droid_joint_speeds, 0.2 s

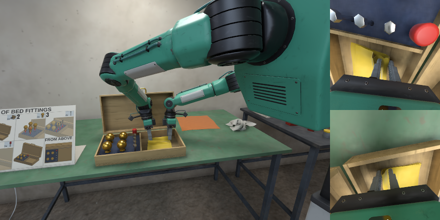R joints 65 -11 -96 40 84 -69 -25, 613 149 35, -12 11 -99, -97 22 14, 20. L joints 78 31 -117 66 103 -61 -71, 639 261 41, -17 -6 -98, 96 -23 -15, 20. Torso joints 782. Base. Camera -208 524 494, 88 -37 -30, -40 -92 -2

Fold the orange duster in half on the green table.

[0.00, 0.00, 0.00, 0.00, 0.00, 0.00, 0.00, 0.82, 0.00, 0.00, 0.00, 0.00, 0.00, 0.00, 0.00, 0.82, 0.000, 0.000, 0.000, 0.00]
